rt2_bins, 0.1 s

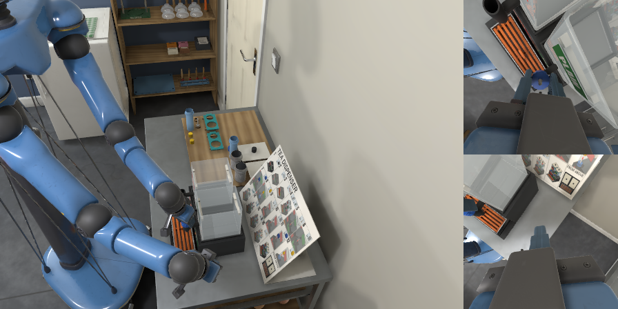R 685 -333 199, 24 52 -82, 91 -42 0, 0. L 556 -163 165, 12 29 -95, 93 -38 0, 34. Base. Camera 785 -861 1194, -8 71 -70, 99 14 3

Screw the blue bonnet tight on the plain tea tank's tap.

0 128 128 128 128 128 128 255 128 127 128 128 128 100 177 128 128 128
